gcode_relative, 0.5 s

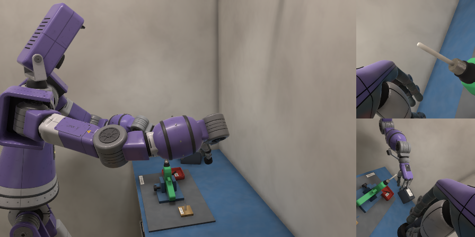R 562 -287 315, 28 32 -91, -9 95 31, 5, tips 15 36 124, 24 55 125, 7 56 125, -10 43 57. L 561 104 159, 46 18 -87, -75 61 -27, 18, tips 15 -31 124, 24 -63 125, 6 -63 125, -10 -41 66. Base. Camera 208 -1286 771, 24 93 -29, 96 -26 -4

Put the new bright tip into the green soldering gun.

T1 G91 G1 X0.0 Y0.0 Z0.0 A0.0 B0.0 C0.0 S0.0
T1 M100 (thumb) 1.0 -0.4 0.4
T2 G91 G1 X-0.7 Y-65.2 Z52.4 A-17.2 B3.7 C5.0 S17.6
